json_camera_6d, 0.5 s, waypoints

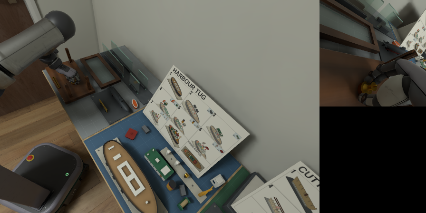R -462 -136 922, -15 58 80, 98 20 4, 18, tips 11 22 104, 20 53 105, 5 52 105, -9 36 47. Base. Camera 1565, 15 -58 -80
{"arm": {"position": [-0.462, -0.136, 0.922], "rotation": [0.140, -0.788, 0.600, 0.979, 0.201, 0.035], "gripper": 0.018, "thumb": [0.011, 0.022, 0.104], "index": [0.020, 0.053, 0.105], "middle": [0.005, 0.052, 0.105], "ring": [-0.009, 0.036, 0.047]}, "base": [0.000, 0.000, 0.000]}

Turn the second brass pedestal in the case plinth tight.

{"arm": {"position": [-0.464, -0.137, 0.922], "rotation": [0.969, -0.072, 0.235, 0.194, 0.813, -0.550], "gripper": 0.003, "thumb": [0.015, 0.040, 0.099], "index": [0.019, 0.045, 0.103], "middle": [0.005, 0.046, 0.102], "ring": [-0.009, 0.036, 0.047]}, "base": [0.000, 0.000, 0.000]}
